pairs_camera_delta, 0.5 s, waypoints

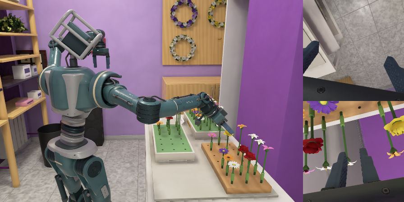R 369 138 1056, 70 68 21, -3 -26 96, 22. L -339 -235 1518, 0 96 26, -83 -14 54, 110. Base. Camera 639, 0 -96 -26

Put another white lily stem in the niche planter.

R: position x=+71 y=+39 z=-15 rotation rx=-0.1 ry=+0.1 rz=-0.2 | L: position x=+0 y=+0 z=+0 | base forward=+0 left=+0 turn_left=+0.0
